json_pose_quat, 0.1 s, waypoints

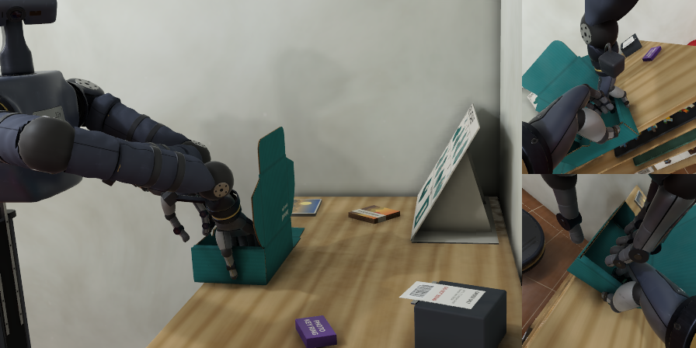R 560 -114 25, 7 -14 -99, 3 99 -14, 3, tips 15 38 123, 21 56 124, 4 57 122, -13 57 120, -28 56 109. L 478 -103 105, 31 -1 -95, -95 3 -31, 33, tips 15 -22 124, 21 -70 125, 4 -70 125, -12 -71 121, -27 -72 109. Base. Camera 975 -1390 510, -26 94 -21, 97 25 -6
{"right": {"position": [0.560, -0.114, 0.025], "rotation": [0.036, 0.014, 0.997, -0.069], "gripper": 0.003, "thumb": [0.015, 0.038, 0.123], "index": [0.021, 0.056, 0.124], "middle": [0.004, 0.057, 0.122], "ring": [-0.013, 0.057, 0.120], "little": [-0.028, 0.056, 0.109]}, "left": {"position": [0.478, -0.103, 0.105], "rotation": [0.108, -0.688, 0.709, -0.112], "gripper": 0.033, "thumb": [0.015, -0.022, 0.124], "index": [0.021, -0.070, 0.125], "middle": [0.004, -0.070, 0.125], "ring": [-0.012, -0.071, 0.121], "little": [-0.027, -0.072, 0.109]}, "base": [0.000, 0.000, 0.000]}

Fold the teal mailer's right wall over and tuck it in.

{"right": {"position": [0.561, -0.116, 0.018], "rotation": [0.035, 0.015, 0.997, -0.067], "gripper": 0.000, "thumb": [0.018, 0.070, 0.106], "index": [0.020, 0.040, 0.117], "middle": [0.004, 0.051, 0.120], "ring": [-0.012, 0.054, 0.119], "little": [-0.027, 0.058, 0.109]}, "left": {"position": [0.481, -0.103, 0.094], "rotation": [0.110, -0.688, 0.708, -0.112], "gripper": 0.025, "thumb": [0.015, -0.025, 0.123], "index": [0.021, -0.068, 0.125], "middle": [0.004, -0.069, 0.125], "little": [-0.028, -0.073, 0.109]}, "base": [0.000, 0.000, 0.001]}
